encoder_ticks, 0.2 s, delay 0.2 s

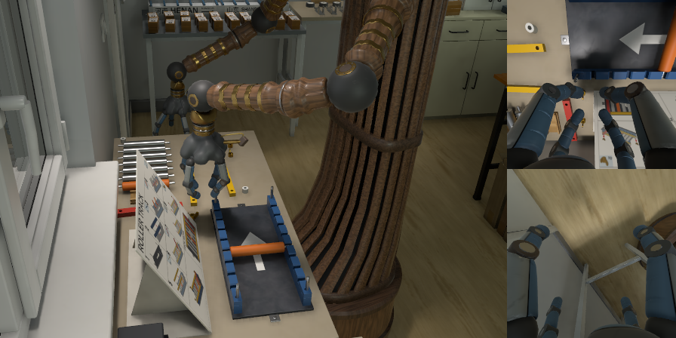R joints 101 46 -112 77 47 -66 -96, 418 -621 656, 0 0 -100, 0 100 0, 195, tips 0 -110 179, 109 0 179, 0 109 179, -109 0 179. L joints 46 72 -110 103 67 -75 3, 617 184 904, 0 0 -100, -49 87 0, 49, tips 0 34 179, 34 0 179, 0 -34 179, -34 0 179. Torso joints 480. Base. Camera 1090 1406 1753, -39 -76 -51, -90 44 3
3202,2573,777,2927,2587,1302,959,195,0,-110,179,109,0,179,0,109,179,-109,0,179,2576,2873,792,3223,2813,1193,2077,49,0,34,179,34,0,179,0,-34,179,-34,0,179,480,0,0,2048

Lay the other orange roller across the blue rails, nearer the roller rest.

3203,2573,776,2928,2587,1302,959,195,0,-110,179,109,0,179,0,109,179,-109,0,179,2436,2849,834,3126,2822,1188,2114,48,0,34,179,34,0,179,0,-34,179,-34,1,179,480,0,0,2048
